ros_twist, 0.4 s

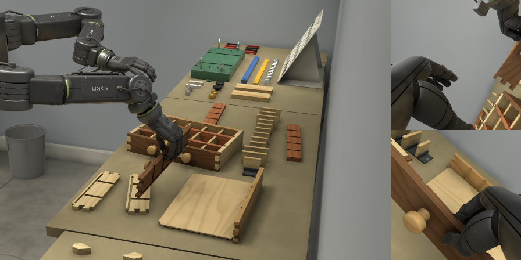R 664 -17 107, -9 15 -98, 99 7 -8, 5, tips 15 29 104, 18 48 107, 3 46 104, -11 43 102, -23 42 91. L 522 178 214, 66 11 -75, -72 38 -58, 78, tips 13 6 105, 18 -84 106, 4 -84 105, -10 -85 102, -24 -84 88. Base. Camera 1022 -1317 720, -20 90 -38, 97 23 4

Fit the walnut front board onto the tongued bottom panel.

right_twist: {linear: {x: 0.032, y: -0.038, z: -0.067}, angular: {x: -0.21, y: -0.12, z: -0.03}}
right_gripper: {position: 0.000}
right_thumb: {thumb_x: -0.003, thumb_y: 0.000, thumb_z: 0.000}
right_index: {index_x: 0.000, index_y: 0.000, index_z: 0.000}
right_middle: {middle_x: 0.000, middle_y: 0.000, middle_z: 0.000}
right_ring: {ring_x: 0.000, ring_y: 0.000, ring_z: 0.000}
right_little: {little_x: 0.000, little_y: 0.000, little_z: 0.000}
left_twist: {linear: {x: -0.035, y: 0.110, z: -0.063}, angular: {x: -0.16, y: 0.71, z: 0.08}}
left_gripper: {position: 0.078}
left_thumb: {thumb_x: 0.000, thumb_y: 0.000, thumb_z: 0.000}
left_index: {index_x: 0.000, index_y: 0.000, index_z: 0.000}
left_middle: {middle_x: 0.000, middle_y: 0.000, middle_z: 0.000}
left_ring: {ring_x: 0.000, ring_y: 0.000, ring_z: 0.000}
left_little: {little_x: 0.000, little_y: 0.000, little_z: 0.000}
cmd_vel: {linear: {x: 0.000, y: 0.000}, angular: {z: 0.000}}
